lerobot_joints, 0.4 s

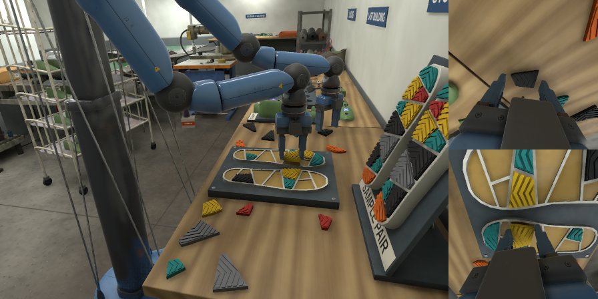R joints -30 21 76 0 -97 108, 496 30 49, 0 0 -100, -98 -21 0, 47. L joints 15 36 46 0 -82 -63, 613 363 23, -1 0 -100, -74 -67 0, 71. Torso joints 791. Base. Camera 525 -781 432, -25 88 -41, 97 26 -5
{"right_j1.pos": -30.4, "right_j2.pos": 20.7, "right_j3.pos": 76.3, "right_j4.pos": 0.3, "right_j5.pos": -97.0, "right_j6.pos": 108.4, "right_grip.pos": 50, "left_j1.pos": 15.4, "left_j2.pos": 36.3, "left_j3.pos": 45.8, "left_j4.pos": -0.2, "left_j5.pos": -82.3, "left_j6.pos": -63.2, "left_grip.pos": 76, "t1.pos": 791.0, "forward.pos": 0.0, "left.pos": 0.0, "turn_left.pos": 0.0}

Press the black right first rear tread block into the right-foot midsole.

{"right_j1.pos": -30.3, "right_j2.pos": 20.7, "right_j3.pos": 76.2, "right_j4.pos": 0.4, "right_j5.pos": -96.9, "right_j6.pos": 108.3, "right_grip.pos": 38, "left_j1.pos": 15.3, "left_j2.pos": 36.5, "left_j3.pos": 44.7, "left_j4.pos": -0.3, "left_j5.pos": -81.3, "left_j6.pos": -63.2, "left_grip.pos": 76, "t1.pos": 791.0, "forward.pos": 0.0, "left.pos": -0.2, "turn_left.pos": 0.0}
